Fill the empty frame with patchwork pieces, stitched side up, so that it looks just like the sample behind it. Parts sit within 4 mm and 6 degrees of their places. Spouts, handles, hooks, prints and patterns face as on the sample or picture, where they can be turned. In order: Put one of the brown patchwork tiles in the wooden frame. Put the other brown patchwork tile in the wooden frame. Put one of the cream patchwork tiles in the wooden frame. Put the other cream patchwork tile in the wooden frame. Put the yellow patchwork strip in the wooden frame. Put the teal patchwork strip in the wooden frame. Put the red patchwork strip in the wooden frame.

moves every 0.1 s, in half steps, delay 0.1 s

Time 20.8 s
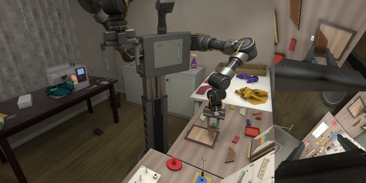C522 R483536401500600500593500537110e450468455 L599652450500600500417500556036e640543471

L498518500e502526502
Le507522506
L502502500
hold
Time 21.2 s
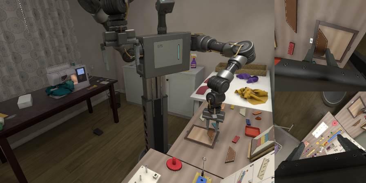C522 R483536400500600500593500537110e450467455 L598655449500600500418500558036e641547472

hold
hold
hold
hold
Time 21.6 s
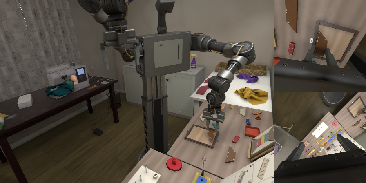C522 R483536400500600500593500537110e450467455 L599655449500600500418500558036e641548472

hold
L500508502497502504500
L498518502497502505500
L498530502
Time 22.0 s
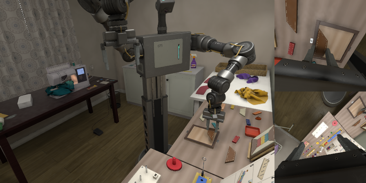C522 R483536400500600500593500537110e450467455 L598656449499600499419499558036e642549473

L500536498
L502538498
L502534498
L502526500
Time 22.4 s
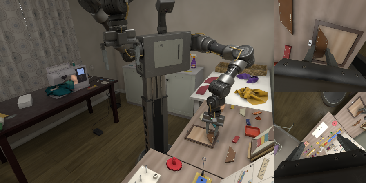C522 R483536400500600500593500537110e450467455 L599663449497600499419499558036e641555473

L500520500
L500512498
L500508500500500500505
hold
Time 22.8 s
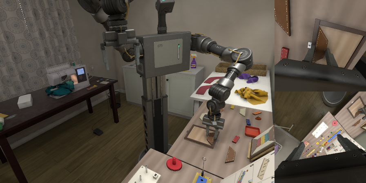C522 R483536401500600500593500537110e450467455 L599666449498600499419499558036e641557473

hold
hold
L500498500
L500488500
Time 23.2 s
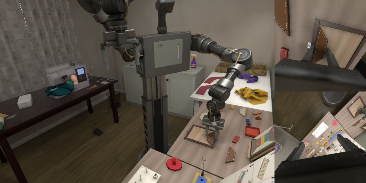C522 R483536400500600500593500537110e450467455 L599667449498600499419499558041e641557473

L503476495
L509466473
L519464447500500498500
L527472418
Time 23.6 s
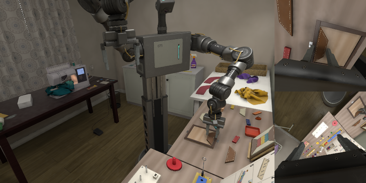C522 R483536401500600500593500537110e450467455 L600662446498600499419499558041e641553473

L532486400500500498508
L536496391500498498500
L536500393
L530506410500500498500
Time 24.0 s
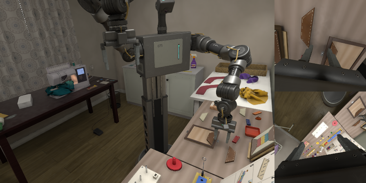C522 R483536400500600500593500537110e450467455 L606659426499600500418499558049e630553469

L524510431e429546490
L512516462e446548495
L508520483
L503516495
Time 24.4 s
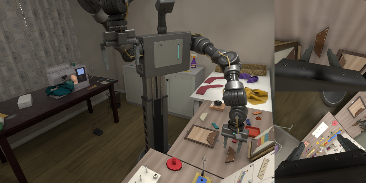C522 R483536400500600500593500537110e450468455 L610661414499600500419499558049e619561467

L502510498
hold
hold
hold
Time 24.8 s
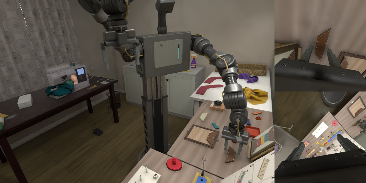C522 R483536401500600500593500537110e450468455 L611663414500600500419500558049e618562468

hold
hold
L500512500
L498522500
L498528500
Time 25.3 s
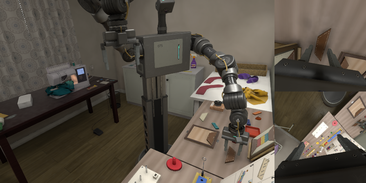C522 R483536401500600500593500537110e450468455 L610665414500600500419500558049e616565468

L498524498
L498518500
L500510500
L502504500
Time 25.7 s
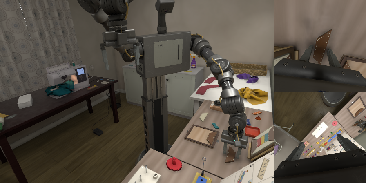C522 R483536400500600500593500537110e450468455 L610669413500600500418500558049e612568469

hold
L500502500
L500502500500500498486
hold
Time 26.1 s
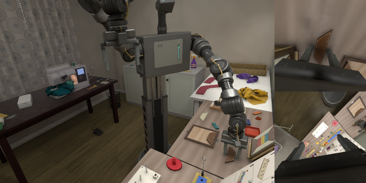C522 R483536400500600500593500537110e450468455 L610670414500600500418500558049e611569469

L500498500
hold
hold
hold
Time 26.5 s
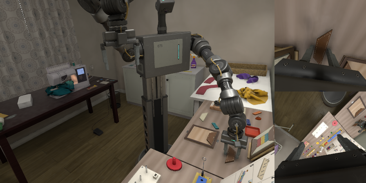C522 R483536400500600500593500537110e450468455 L610669413501600500418500558036e611569469

L500498500
L500490500
L500476500
L500454502
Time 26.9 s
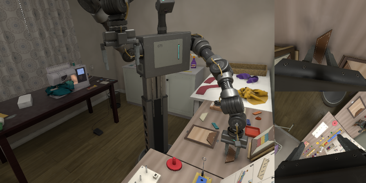C522 R483536400500600500593500537110e450468455 L610667413501600500418500558036e613567468

L496434509
L481428533
L462432558
L447452579
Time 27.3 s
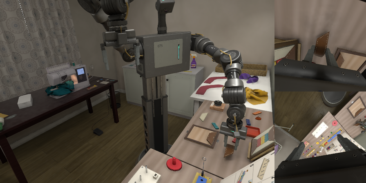C522 R483536400500600500593500537110e450468455 L607654419501600500418501558036e628554468

L441472590
L437490597502500502500
L437498597
L437502597
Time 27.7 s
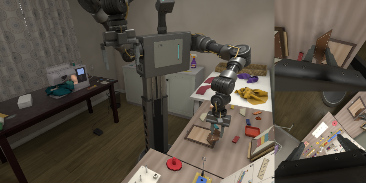C522 R483536401500600500593500537110e450468455 L595651438500600499418501558036e636551471

L438502596
L440502594
L441502590
L452506574
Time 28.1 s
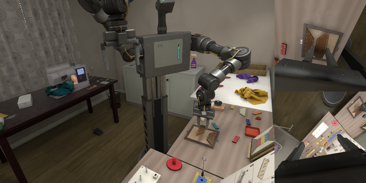C522 R483536401500600500593500537110e450468455 L583651456500600500418500558036e635555471

L464512556
L479518532
L491518514
L497514504
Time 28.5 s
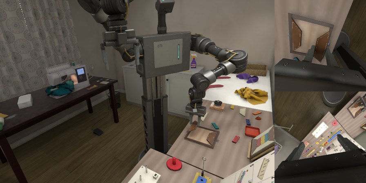C522 R483536401500600500593500537110e450468455 L577654464500600500418500558036e632559470

L500508502
hold
hold
hold
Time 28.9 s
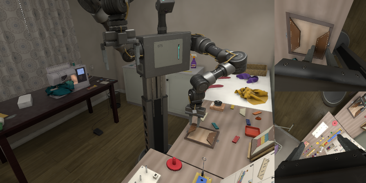C522 R483536401500600500593500537110e450468455 L577655464500600500418500558036e632559470

hold
hold
L500508498497500495500
L500518498493500493500
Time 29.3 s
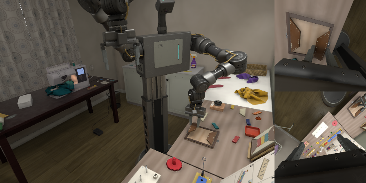C522 R483536400500600500593500537110e450468455 L578655464501600499418501558036e631560470

L498528500
L500534500
L500536500
L500534502
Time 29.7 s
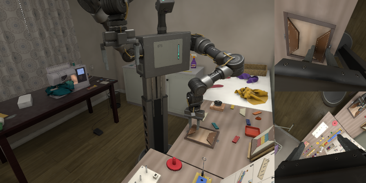C522 R483536400500600500593500537110e450468455 L577662464503600497419504558036e629564471

L498528502
L498520502
L498512500
L500506502500500500505
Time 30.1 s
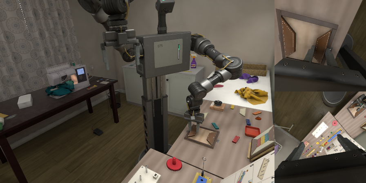C522 R483536400500600500593500537110e450468455 L577666464503600497419504558036e628567471

L500504502
hold
hold
L500498500
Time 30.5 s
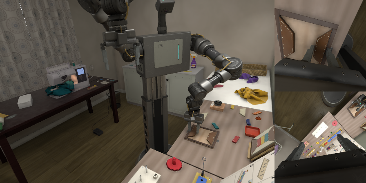C522 R483536400500600500593500537110e450468455 L577667464503600497419504558041e628568472

L500488500
L503478505
L514468521
L530464541502500502500
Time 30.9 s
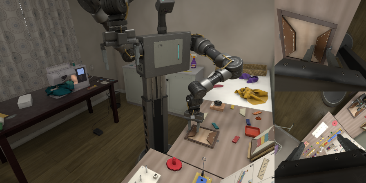C522 R483536400500600500593500537110e450468455 L578663466503600497419504558041e629565471

L546472564e556478513
L559486583502500502508e563492523
L565496593502500500500
L566500595
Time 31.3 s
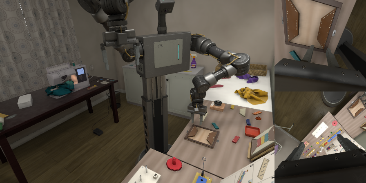C522 R483536401500600500593500537110e450468455 L589659481502600498418503558047e642563476

L565502593502500500500
L563502592
L563500590504500503500
L560500588
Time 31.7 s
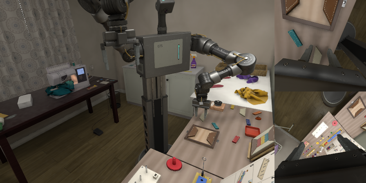C522 R483536400500600500593500537110e450468455 L601659499501600499418501558049e655567485

L551506572
L536512554
L522518531
L509518514
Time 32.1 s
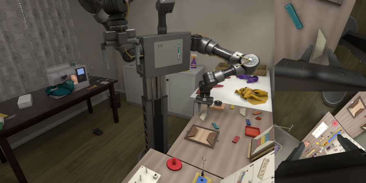C522 R483536401500600500593500537110e450468455 L609661511500600500418500558049e665570495

L502514502
hold
L500504500
hold
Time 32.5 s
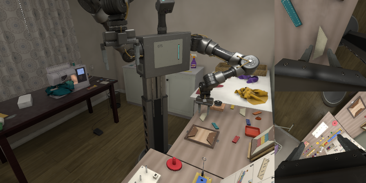C522 R483536400500600500593500537110e450468455 L610663511500600500418500558049e666572496

hold
hold
hold
L500512500502500500500
L500524500
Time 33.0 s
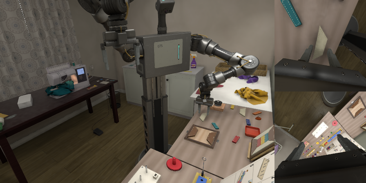C522 R483536400500600500593500537110e450468455 L610664511500600500418500558049e666573497

L500528500e503516513
L500524500e502512511
L500518500
L500512500
